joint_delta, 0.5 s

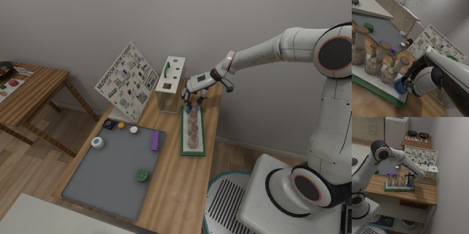R joints 37 26 108 45 57 -126, 589 -195 106, 7 9 -99, 84 54 11, 17, tips 22 48 176, 33 86 178, 9 89 178, -14 57 90, -30 55 82. Torso joints 573. Base. Camera 341 312 791, 34 -46 -82, -83 -55 -4

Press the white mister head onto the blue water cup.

R498473496476513537520t500486500i500512500m500510500r500500503l500500502 B500500500
